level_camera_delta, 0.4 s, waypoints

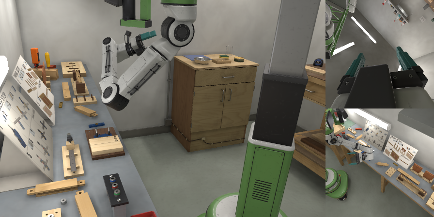R -23 219 1428, 93 -36 -3, 28 67 69, 94. Base. Camera 622, 1 38 92, 100 -4 0

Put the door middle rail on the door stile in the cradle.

R423498474484475458460
